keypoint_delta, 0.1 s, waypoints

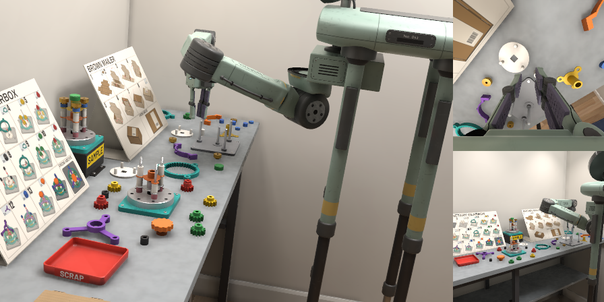R -45 518 1961, 0 100 -1, 80 1 60, 25. Base. Camera 600, 3 31 95, 99 -10 0

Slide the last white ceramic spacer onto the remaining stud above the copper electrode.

R522529502499499505504499500 B500499500
